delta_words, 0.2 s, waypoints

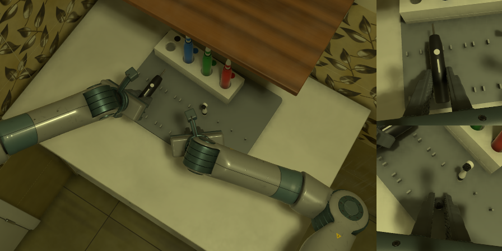R 11 1246 436, -6 85 52, 99 1 11, 18. L -131 1240 536, 29 86 42, 82 0 -57, 26. Base. Camera 2109, 0 94 34, 100 0 0

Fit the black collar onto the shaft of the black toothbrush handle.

R left 2 up 22 away 4 tipaway 1 ccw 3 tipleft 4 close 18 L right 2 up 22 near 2 tipaway 4 cw 5 tipright 4 close 26 B500499500
